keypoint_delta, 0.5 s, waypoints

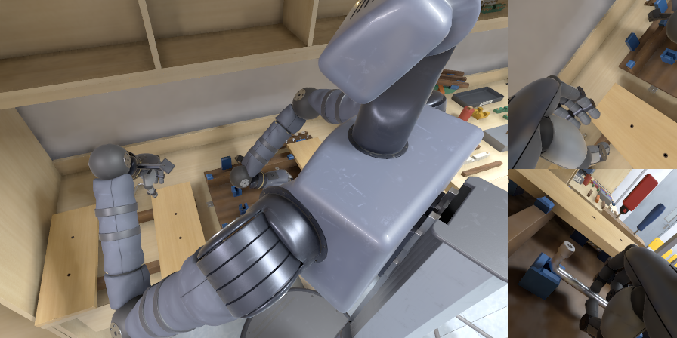R 117 835 696, 36 93 12, 87 -38 31, 0, tips 18 35 105, 19 55 108, 7 45 63, -10 42 56, -22 42 51. L -258 593 501, 0 100 0, -4 0 -100, 31, tips 15 -24 125, 21 -70 125, 4 -70 125, -12 -70 122, -27 -72 109. Base. Camera 1624, 0 72 69, 100 -1 0

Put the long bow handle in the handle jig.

R510509503477506494478509494t500504498i501494496m500500500r500500500l500500500 L500500500501500505501500496t500500500r500500500l500500500 B500500500
